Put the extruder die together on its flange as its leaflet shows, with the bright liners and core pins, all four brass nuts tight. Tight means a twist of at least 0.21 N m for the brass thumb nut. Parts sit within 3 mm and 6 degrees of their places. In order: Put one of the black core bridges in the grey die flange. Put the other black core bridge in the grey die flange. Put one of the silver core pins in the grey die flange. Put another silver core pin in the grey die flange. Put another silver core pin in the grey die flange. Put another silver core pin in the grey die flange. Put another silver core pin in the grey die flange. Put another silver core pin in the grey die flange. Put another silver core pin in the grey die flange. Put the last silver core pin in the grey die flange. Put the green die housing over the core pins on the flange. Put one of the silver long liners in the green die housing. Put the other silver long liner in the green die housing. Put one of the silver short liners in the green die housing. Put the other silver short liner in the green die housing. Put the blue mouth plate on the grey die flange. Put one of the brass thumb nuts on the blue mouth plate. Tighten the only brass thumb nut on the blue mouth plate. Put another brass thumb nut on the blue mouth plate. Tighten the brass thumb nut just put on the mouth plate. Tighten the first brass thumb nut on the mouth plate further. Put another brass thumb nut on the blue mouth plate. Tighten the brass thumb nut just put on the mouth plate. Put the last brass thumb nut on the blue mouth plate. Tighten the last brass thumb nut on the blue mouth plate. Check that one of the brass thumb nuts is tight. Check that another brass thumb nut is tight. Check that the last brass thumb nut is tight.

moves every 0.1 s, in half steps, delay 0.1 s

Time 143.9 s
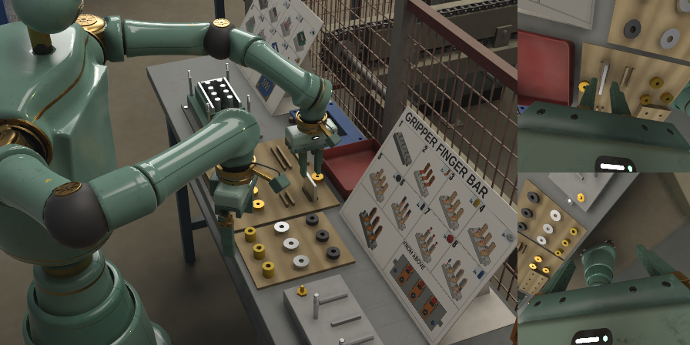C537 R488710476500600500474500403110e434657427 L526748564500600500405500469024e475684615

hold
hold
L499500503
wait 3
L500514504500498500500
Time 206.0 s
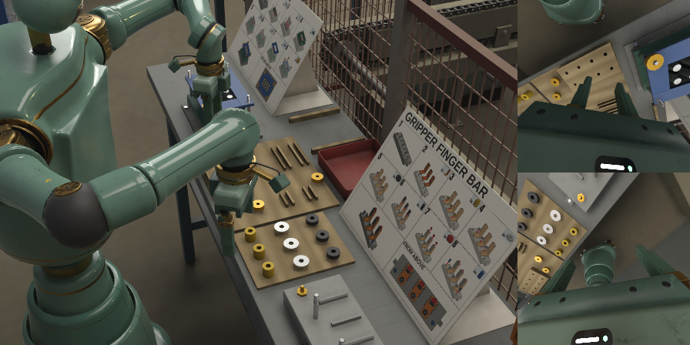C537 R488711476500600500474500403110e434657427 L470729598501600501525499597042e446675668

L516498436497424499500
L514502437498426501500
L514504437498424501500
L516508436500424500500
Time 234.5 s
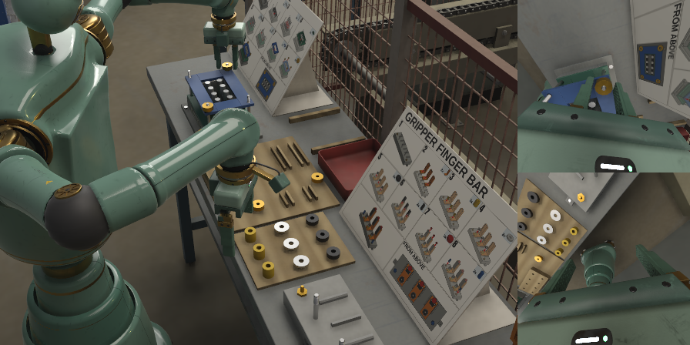C537 R488710476500600500474500403110e434658427 L474737678500600500599500487037e401681685

hold
L499498498500548500483
L499498498502594499500e501506497
L497500499502614499500
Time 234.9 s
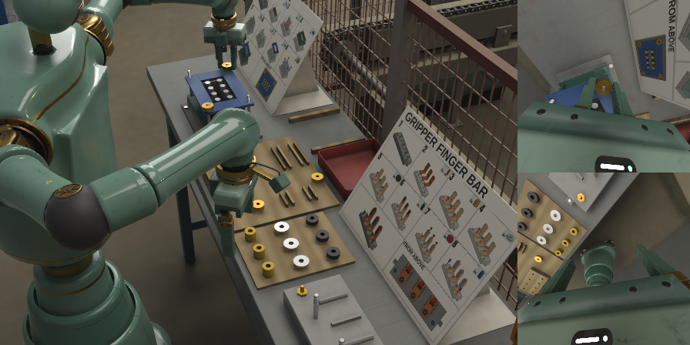C537 R488710476500600500474500403110e434658427 L474737678500600500594500466029e401681685

L497500499502616499500
L497500499502618499500
Re502500499 L497500499502616499500e500508500
L497500499500614500500
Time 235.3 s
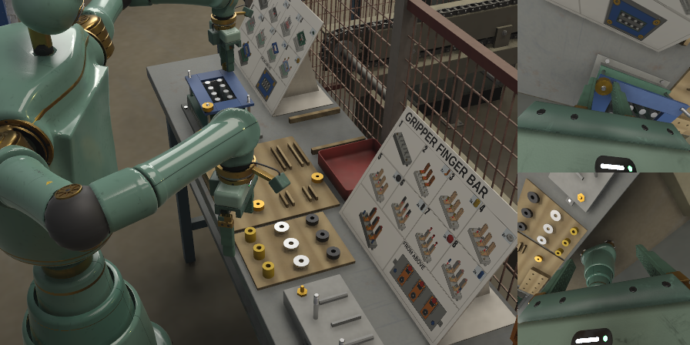C537 R488710476500600500474500403110e434658427 L474737677501600500537500407029e401682685

L498500501502616499500
L496500501502616499500
L496500501503616501500
L496500501504614500500e501506497
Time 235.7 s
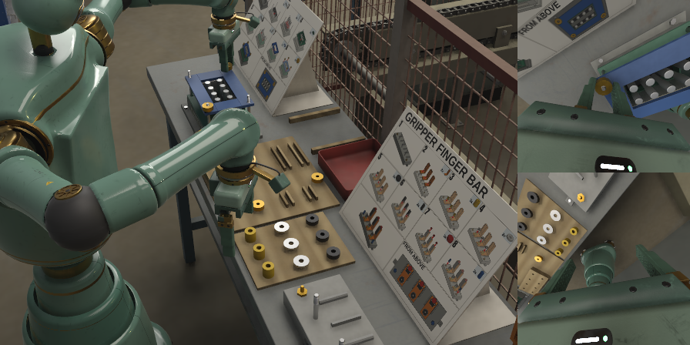C537 R488710476500600500474500403110e434658427 L474737677501600499464500407029e401683684

Re498492501 L498500501504616499500
L498500501502614499500e499506498
L498500501502616499500
L498500501504616499500
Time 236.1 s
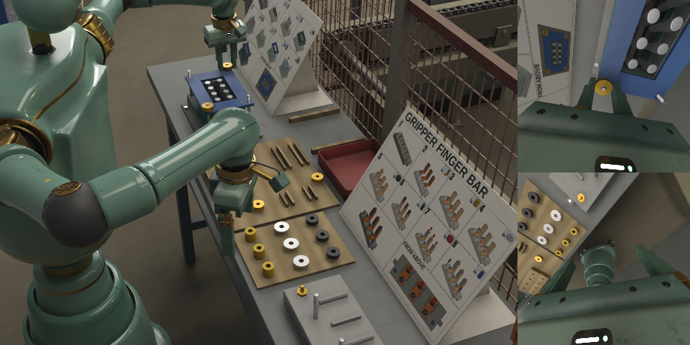C537 R488710476500600500474500403110e434657427 L474737677500600499403500475029e401683684

L499500503503616497500
L499500503501616497500e499508498
L499500503501616497500
L498500501501616497500
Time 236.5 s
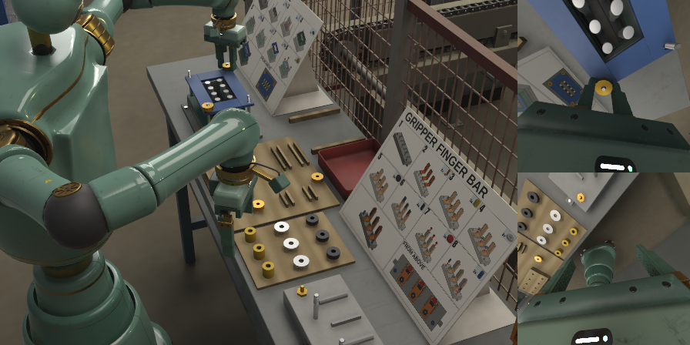C537 R488710476500600500474500403110e434657427 L473737677499600500417500556029e401684684

L500500500501618497500
L500500500501614497500e499508498
L500500500501600497514
L500500500500520500508
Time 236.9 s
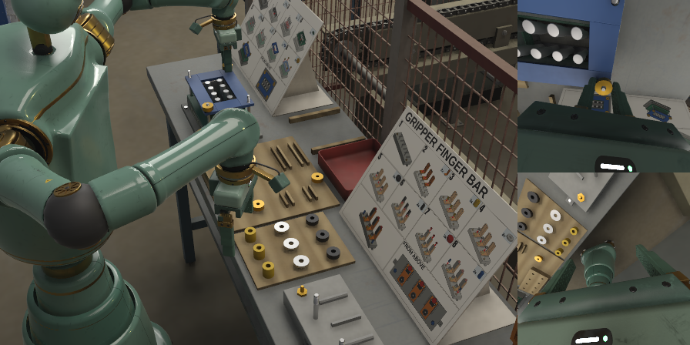C537 R488710476500600500474500403110e434657427 L473737677500600500486500599029e401685684

L498500501500438500500
L500498500500394500500e500498500
L500498500498384501500
L500498500498384501500
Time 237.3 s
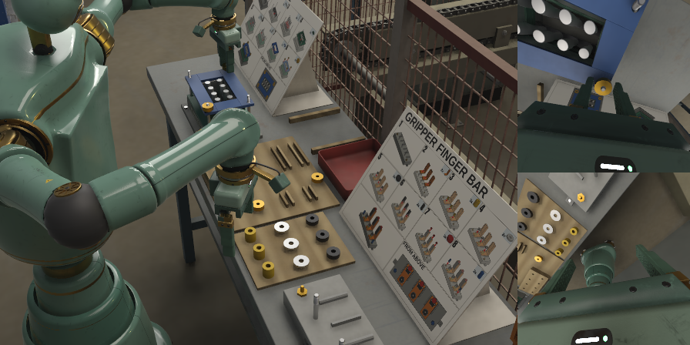C537 R488710476500600500474500403110e434657427 L473738677500600500446500584037e401685684

L498500501498386501500
L500498500498384501500e499502498
L500498500498384501500
L500498500500384500500
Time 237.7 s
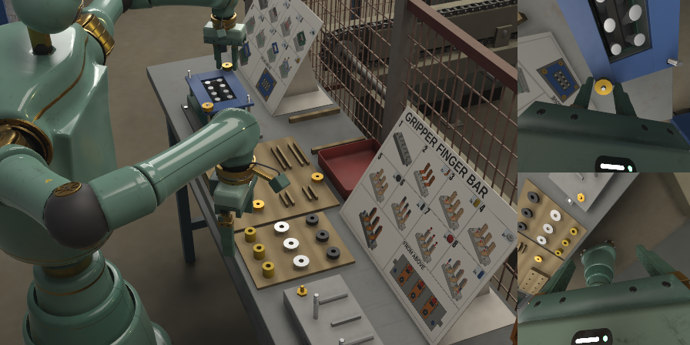C537 R488710476500600500474500403110e434657427 L474737678500600500401500515037e401684684

L497500499498384501500
L497500499498384501500
L498500501498386501500e502500499
L500498500498386501500
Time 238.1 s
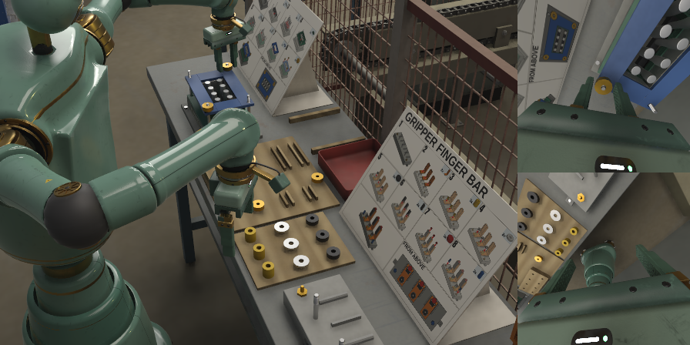C537 R488710476500600500474500403110e434657427 L473738677500600500423500436037e401683684

L500498500498384501500
L499500498498384501500
L498500501498384501500e503502497
L498500501498384501500
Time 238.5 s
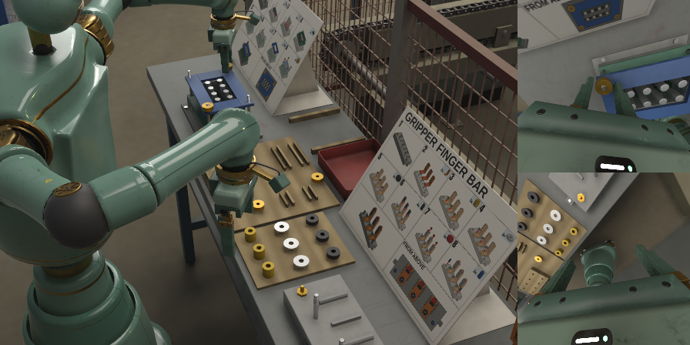C537 R488710476500600500474500403110e434657427 L473738677500600500498500400037e401682684

L500498500498386501500
L499498498498386501500
L500498500498384501500
L498500501498386501500e501502497
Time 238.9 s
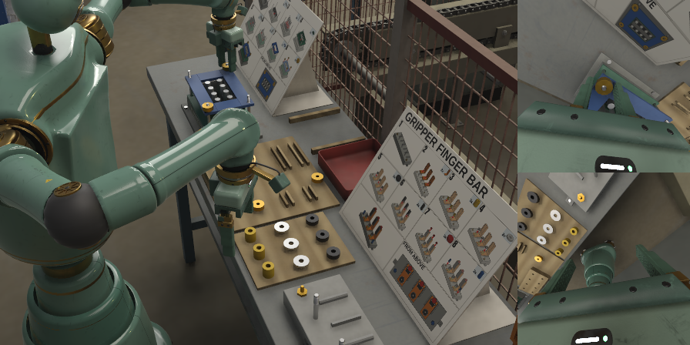C537 R488710476500600500474500403110e434657427 L474737677500600500573500432037e401682685

L498500501498392501500
L500498500500430500500
L500498500500472500500
hold
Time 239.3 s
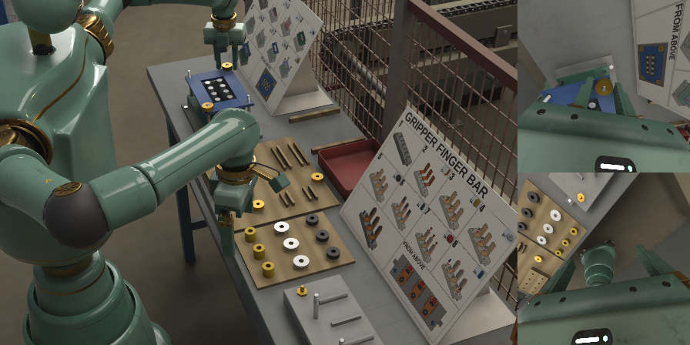C537 R488710476500600500474500403110e434657427 L474737678500600500599500487037e401682685

hold
L497500499500546500483
L499500498502588499500
L500500500502606499500
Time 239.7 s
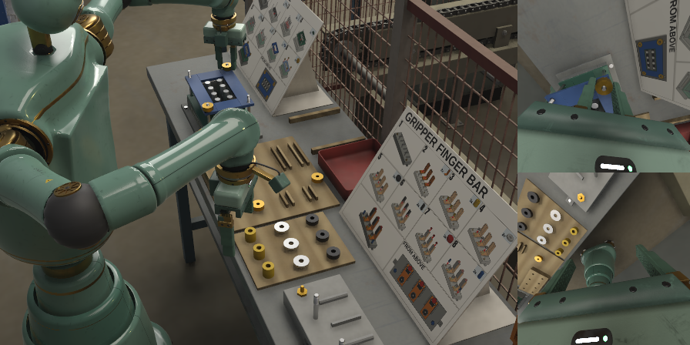C537 R488710476500600500474500403110e434657427 L474737677500600500594500467028e401682685

L498500501502608499500e497506499
L498500501502606499500
L498500501502608499500
L498500501502608499504
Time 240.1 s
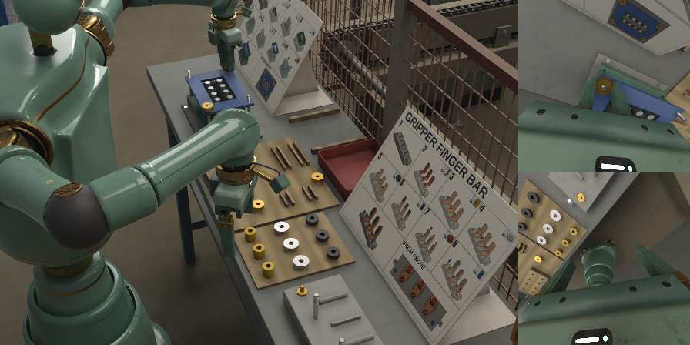C537 R488710476500600500474500403110e434658427 L474738677500600500543500410027e401682684

L498500501502608499500
Re502500499 L498500501502608499500e500508500
L498500501502608499500
L498500501502610499500
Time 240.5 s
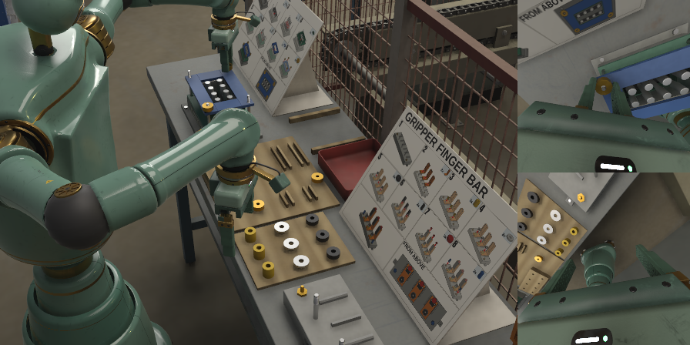C537 R488710476500600500474500403110e434658427 L474738677500600499466499406027e401682684

L498500501503608497500
L498500501503606497500
L498500501504606499500e499508498
L498500501502608499500
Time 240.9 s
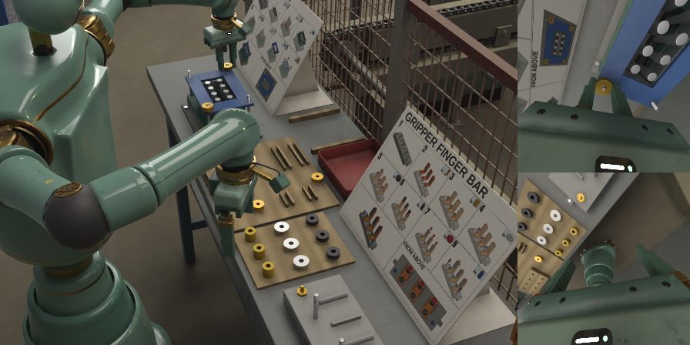C537 R488710476500600500474500403110e434658427 L474738677500600500410500457027e401683684

L498500501502606499500
L498500501501586497500
L498500501501564497500
L498500501501552497500
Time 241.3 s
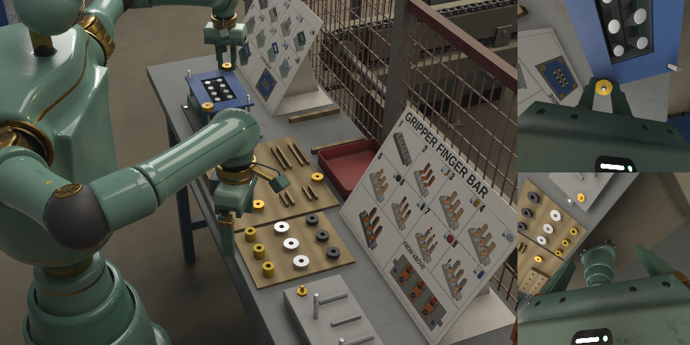C537 R488710476500600500474500403110e434658427 L474738677500600500403500524027e401683684

L498500501502552499500
Re502500499 L498500501502554499500e499508498
L498500501500488500500
hold
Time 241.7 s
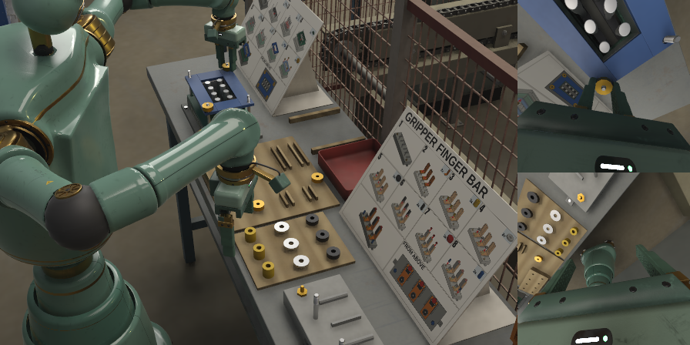C537 R488710476500600500474500403110e434658427 L474738678500600500415500553028e401684684

hold
hold
hold
L497500499500520500500
L497500499500542500500
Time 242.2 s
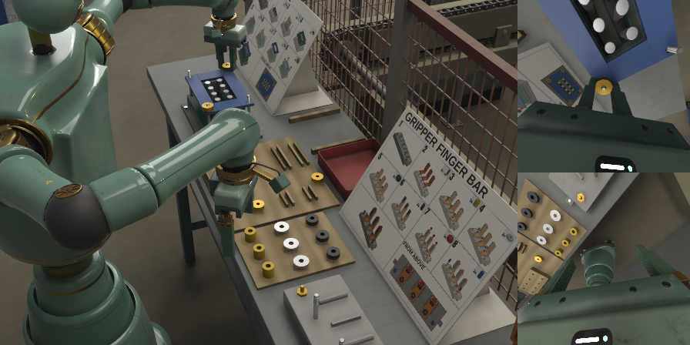C537 R488710476500600500474500403110e434658427 L474738678500600500409500542027e401684684

L498500501500556500500
L498500501500560500500
L498498501500562500490
L498498501501562497500
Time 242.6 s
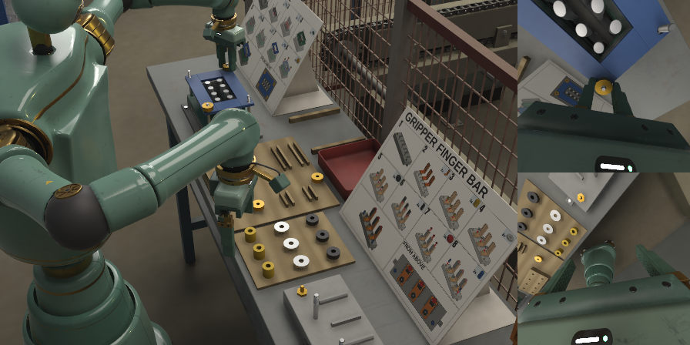C537 R488710476500600500474500403110e434658427 L474738677500600500428500569030e401684684

L498498501501560497500
L498498501500556500514
L498498501500536500508
hold
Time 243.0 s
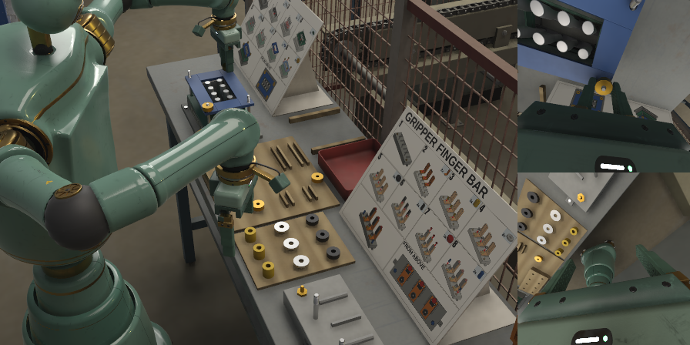C537 R488710476500600500474500403110e434658427 L474738677500600500463500593030e401684684

hold
L499496498
L499482498
L498466494500492500500
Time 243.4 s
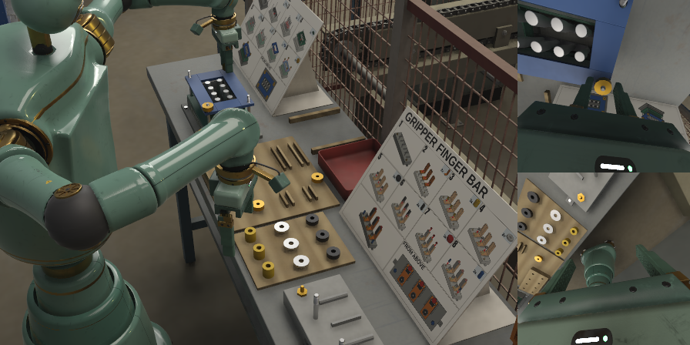C537 R488710476500600500474500403110e434658427 L473737678500600500468500595037e401684684

L495460476500466500500
L491464456498438501505
L489478444499420503500
L487490441499414503500e506500500
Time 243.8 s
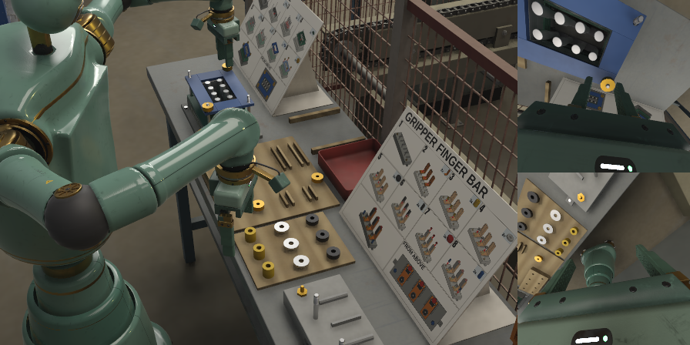C537 R488710476500600500474500403110e434658427 L473730673500600500447500585042e401683684

L487496439498412501500
L487498439498412501500
L487498439498412501500
L487500439498412501500
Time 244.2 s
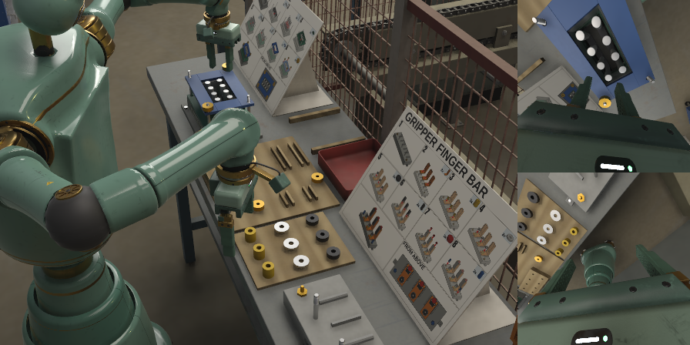C537 R488710476500600500474500403110e434658427 L470729660500600500407500537042e402682684

L487500439497412503500
L488500438497412503500
L488498438498412501500
L487498441498412501500
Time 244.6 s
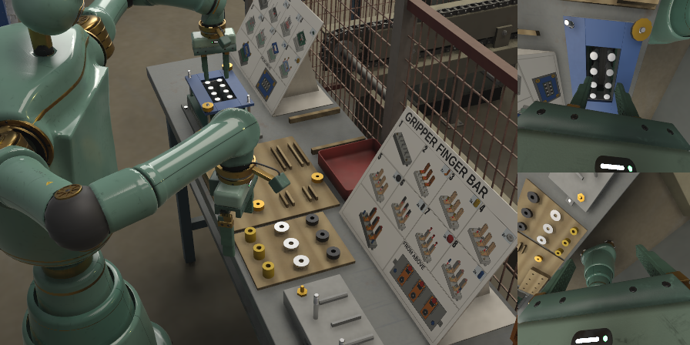C537 R488710476500600500474500403110e434658427 L468729648500600500402500481042e406680684

L487500439498410501500
L487500441498414501500
L487500441498414501500
L488502442498418501500
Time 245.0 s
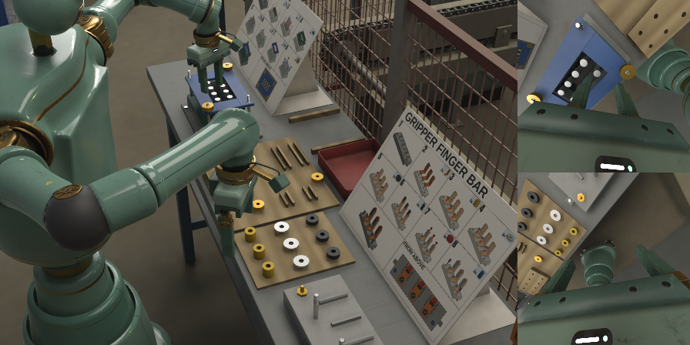C537 R488710476500600500474500403110e435658427 L466729634500600500439500421042e412678683

L491510454498434501500
L493514471498456501500
L494512485498476501500e510494498
L498506494e503494501
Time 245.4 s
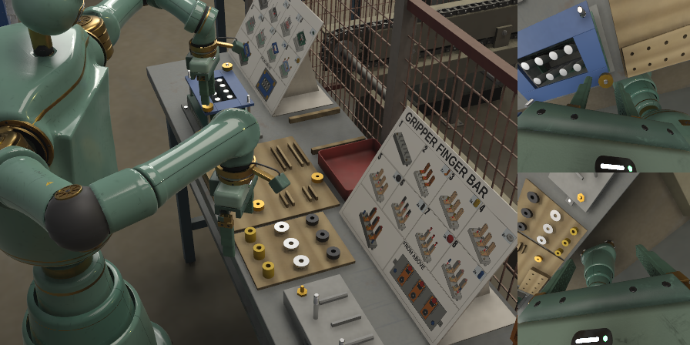C537 R488710476500600500474500403110e435658427 L464731624500600500483500402042e419677682

L500502500e503496501
hold
hold
hold
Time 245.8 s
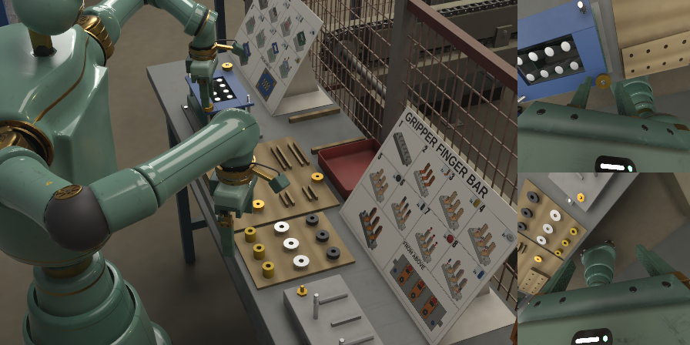C537 R488710476500600500474500403110e435658427 L464732623500600500486500401042e420676681

L496510501
L496522501
L496524501
L498518501500508500478
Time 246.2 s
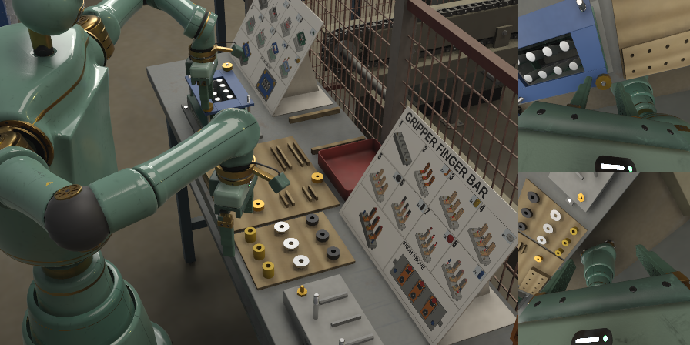C537 R488710476500600500474500403110e435658427 L463734624500600500486500401042e419677682

L498510501500548500500
L498504501502592499500
L498504501502614499500
L498504501500616500500
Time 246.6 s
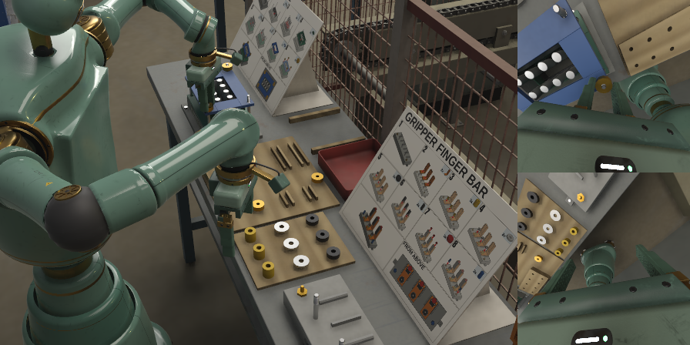C537 R488710476500600500474500403110e434658427 L463736624500600500455500411029e419678682

L498504501500590500500
L498504501500560500500
L498504501500546500500
L498504501502542499500
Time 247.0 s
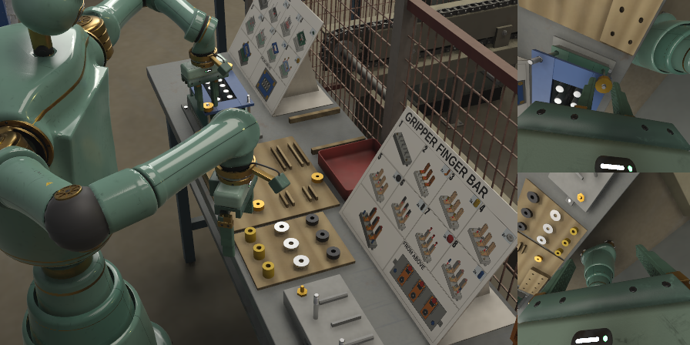C537 R488710476500600500474500403110e435658427 L463736624500600499410500456029e419678682

L498504501502542499500
L498504501500540500500
L498504501500532500500
L498504501500524500500
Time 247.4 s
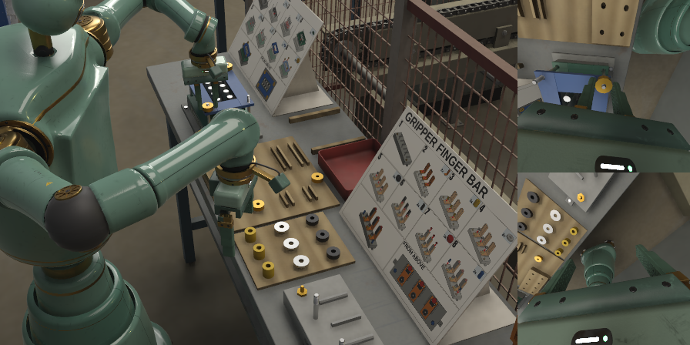C537 R488710476500600500474500403110e435658427 L463736624500600500401500484029e419678682

L498504501500520500500
L498504501500520500500
L498504501500520500500
L498504501500520500500
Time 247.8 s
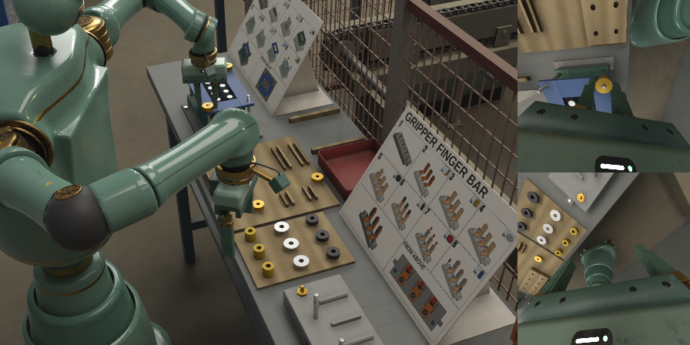C537 R488710476500600500474500403110e435658427 L463736624500600499400500499029e419678682

L498504501500520500500
L498504501502520499500
L497504499502520499500
L497502499501518502500
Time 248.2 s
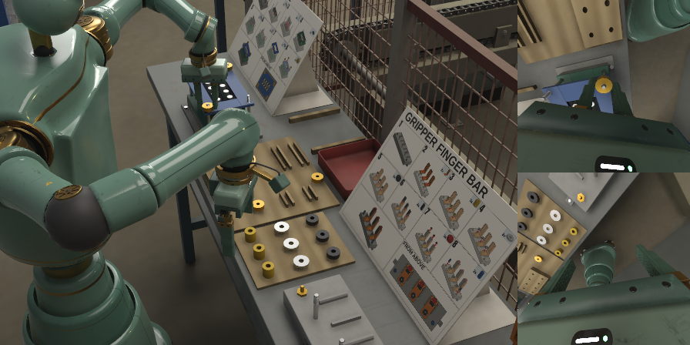C537 R488710476500600500474500403110e435658427 L463737624501600499401501513029e419679682

L497502499501518502500
L498502501500522500500
L498502501500534500500
L498502501500546500500
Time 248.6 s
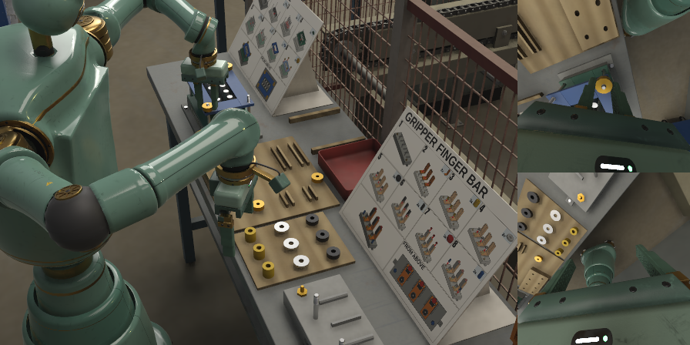C537 R488710476500600500474500403110e435658427 L463737624500600500403500524028e419679682

L497502499500552500500
L497502499500552500500
L497502499500542500504
L497502499500530500500
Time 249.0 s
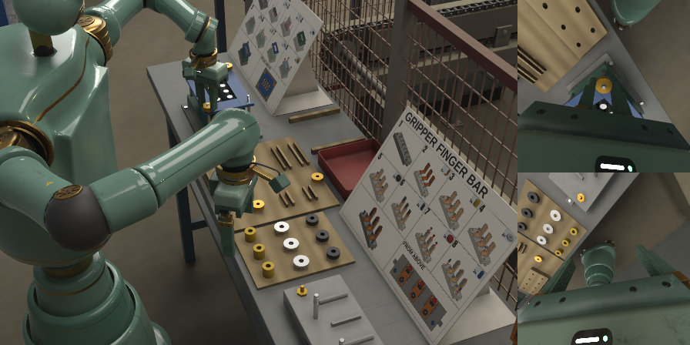C537 R488710476500600500474500403110e434658427 L463737624500600500418500557027e419679682

L497502499500522500500
L498502501500520500500
L498502501500520500500
L500500500500494500500
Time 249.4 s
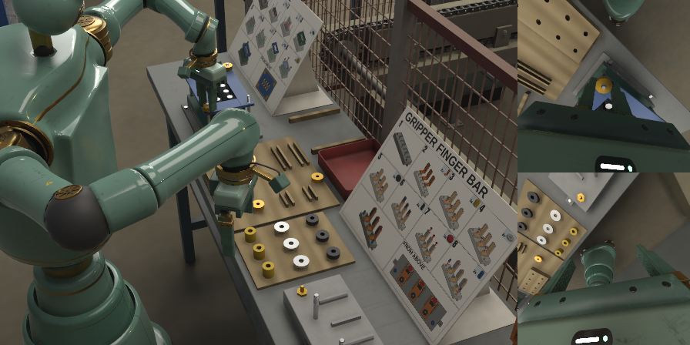C537 R488710476500600500474500403110e434658427 L463737624500600500429500571027e419679682

hold
hold
hold
hold
L498500501500522500500
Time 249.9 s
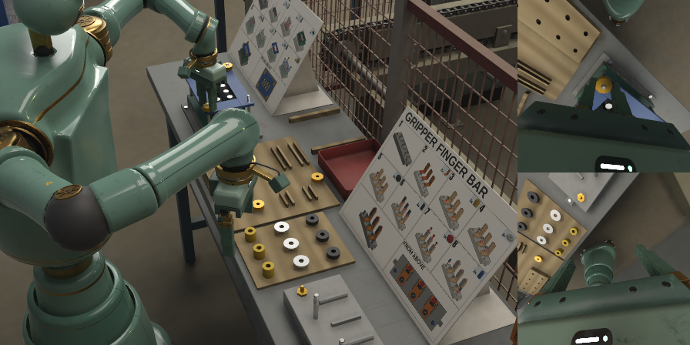C537 R488710476500600500474500403110e434658427 L463737624500600500428500569027e420679682

L498500501500544500500
L498500501500558500500
L498500501500560500500
L498500501500560500500
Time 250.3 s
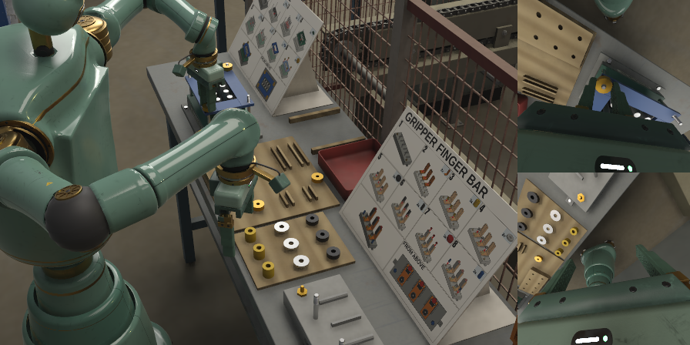C537 R488710476500600500474500403110e434658427 L463737624500600500443500582027e419679682

L498500501501558497500
L498500501501560497500
L498498501500554500514
L498498501500536500510
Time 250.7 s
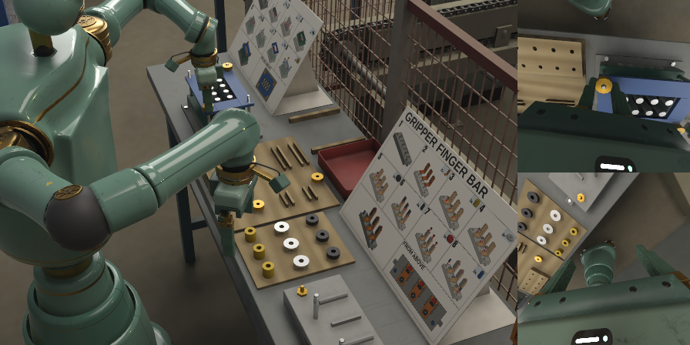C537 R488710476500600500474500403110e435658427 L464737624500600500486500599027e419679682

hold
L500500500500504500500
L500498500
L501482497500498500500
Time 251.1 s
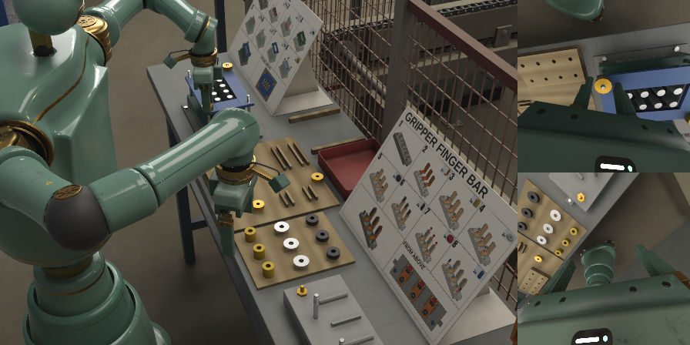C537 R488710476500600500474500403110e435658427 L463737624500600499503501600037e419679682

L510466492500490500500
L537462475500468500500
L567468456500446500505e582480468
L583478444501434502500
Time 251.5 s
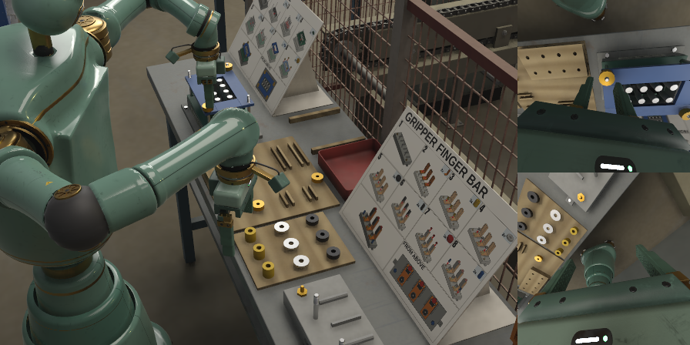C537 R488710476500600500474500403110e434658427 L467731621500600499492501600037e424678680

L589486441500428500500
L588492439500426500500
L588494439500426500500
L588496439499428498500
